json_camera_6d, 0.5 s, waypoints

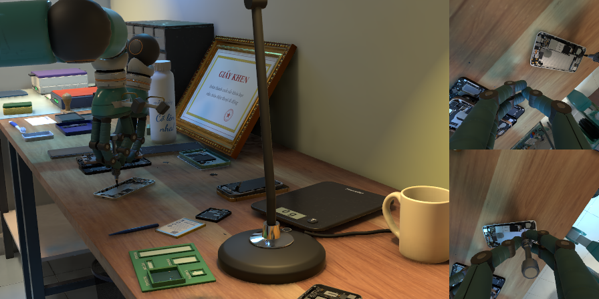R -213 21 1223, 3 97 25, -58 22 -79, 4, tips 0 -11 145, 12 11 146, -12 11 146. L -221 12 1366, -18 98 1, -34 -6 -94, 0, tips 0 4 145, 12 -4 146, -12 -5 146. Base. Camera 391, -2 -97 -25
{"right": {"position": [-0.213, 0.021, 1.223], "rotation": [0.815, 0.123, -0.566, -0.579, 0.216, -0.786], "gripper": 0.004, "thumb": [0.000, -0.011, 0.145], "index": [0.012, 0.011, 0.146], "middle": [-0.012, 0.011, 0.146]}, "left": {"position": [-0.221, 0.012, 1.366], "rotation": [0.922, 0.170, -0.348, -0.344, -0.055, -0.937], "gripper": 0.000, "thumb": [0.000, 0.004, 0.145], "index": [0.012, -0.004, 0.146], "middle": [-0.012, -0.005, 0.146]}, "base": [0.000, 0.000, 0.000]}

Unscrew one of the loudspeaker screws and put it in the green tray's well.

{"right": {"position": [-0.213, 0.021, 1.222], "rotation": [-0.062, 0.246, -0.967, -0.998, 0.010, 0.066], "gripper": 0.000, "thumb": [0.000, 0.009, 0.135], "index": [0.012, -0.005, 0.139], "middle": [-0.012, -0.007, 0.137]}, "left": {"position": [-0.221, 0.012, 1.366], "rotation": [0.922, 0.170, -0.349, -0.346, -0.052, -0.937], "gripper": 0.000, "thumb": [0.000, 0.002, 0.144], "index": [0.012, -0.001, 0.145], "middle": [-0.012, -0.004, 0.146]}, "base": [0.001, 0.000, 0.000]}
